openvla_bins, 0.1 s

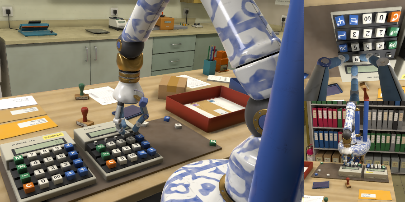R -75 79 903, -7 93 36, -100 -6 -3, 30, tips 0 -23 146, 20 12 146, -19 11 146. Base. Camera 487, 6 -93 -36

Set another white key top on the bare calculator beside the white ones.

139 124 138 127 139 132 55 128 128 128 128 128 128 128 128 128 128 128 128
